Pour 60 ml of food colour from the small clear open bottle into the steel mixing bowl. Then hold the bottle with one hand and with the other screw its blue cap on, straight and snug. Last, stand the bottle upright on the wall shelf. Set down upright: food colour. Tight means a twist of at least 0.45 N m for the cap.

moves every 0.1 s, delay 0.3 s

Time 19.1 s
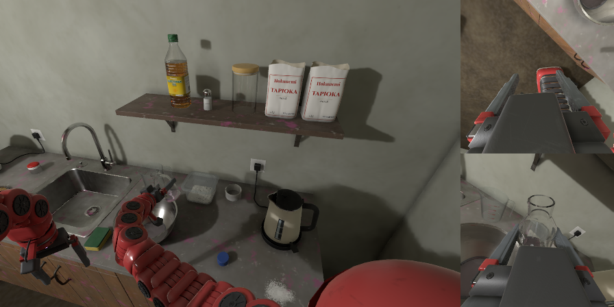C534 R433646411513530594594467497069e459628309 L387650322500600500585500552080e399583274

R501497499501501517500
R501496499501500510500
hold
hold
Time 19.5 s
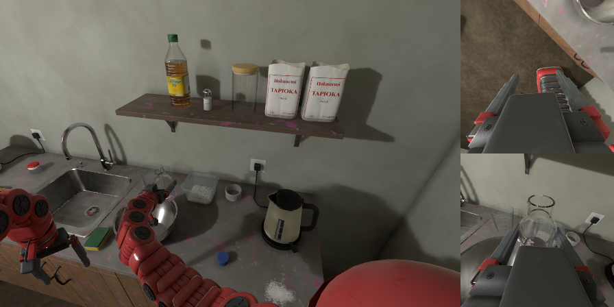C534 R433645411508531595600494494069e461630308 L387650322500600500585500552080e399583274

hold
hold
hold
hold
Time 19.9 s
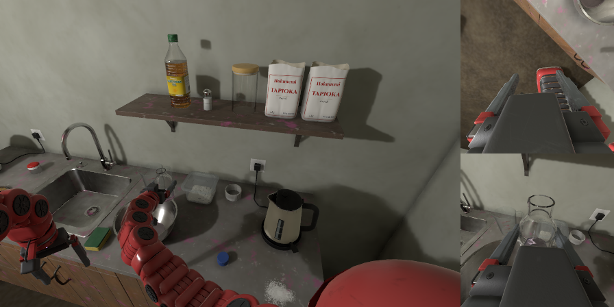C534 R432644411506531595600500494069e462631308 L387650322500600500585500552080e399583274

hold
R502498499500500497500
R502498499500500493500
R502499499499499486500
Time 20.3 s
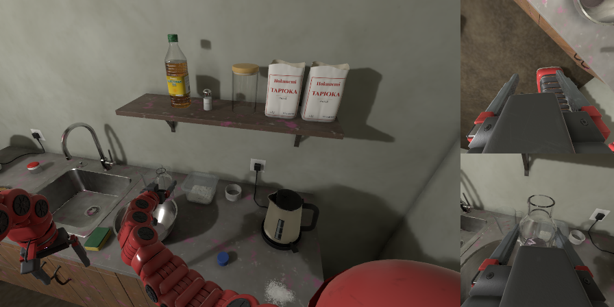C534 R432645410506531595600500494069e462631308 L387650322500600500585500552080e399583274

R502501498499498480500
R502503497499496474500
R503504496500494471500
R504506496500492469500
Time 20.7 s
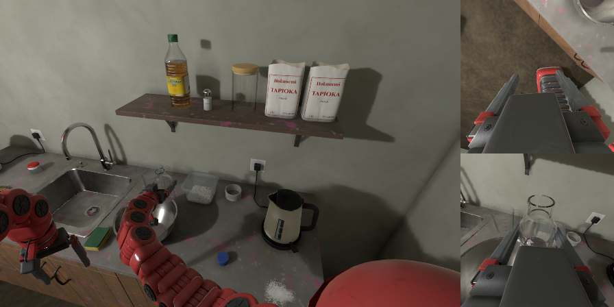C534 R433645411508531595599490495069e461630308 L387650322500600500585500552080e399583274

R504508495501491468500
R503509495502490467500
R502511494503489467500
R502513494504488467500
